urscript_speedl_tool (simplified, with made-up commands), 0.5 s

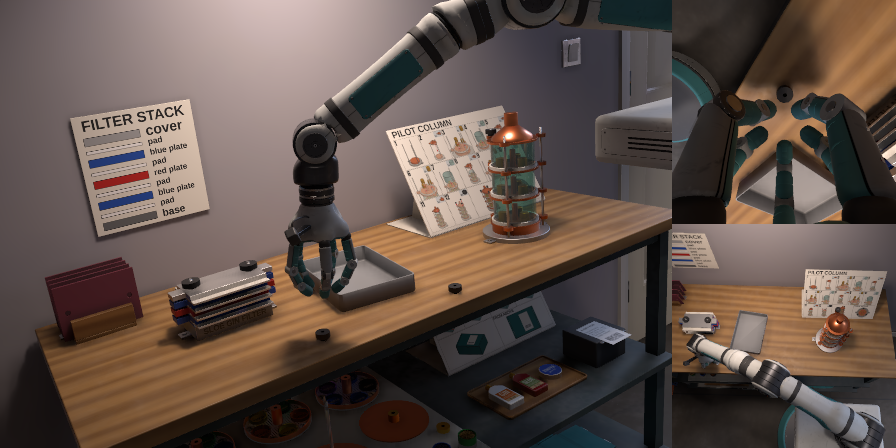R -77 410 1036, -8 100 0, -23 -2 97, 36, tips 0 -26 146, 24 -8 147, 15 20 147, -15 21 146, -24 -8 146. Base. Camera 515, -3 28 96, 99 12 0

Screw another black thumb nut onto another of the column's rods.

speedl(in_tool([0.000, 0.002, 0.101, 0.00, 0.00, 0.00]), a=5)
rq_move(198)
set_thumb([0.000, 0.000, 0.000])
set_index([0.000, 0.000, 0.000])
set_middle([0.000, 0.000, 0.000])
set_ring([0.000, 0.000, 0.000])
set_little([0.000, 0.000, 0.000])
set_base([0.000, 0.000, 0.000])
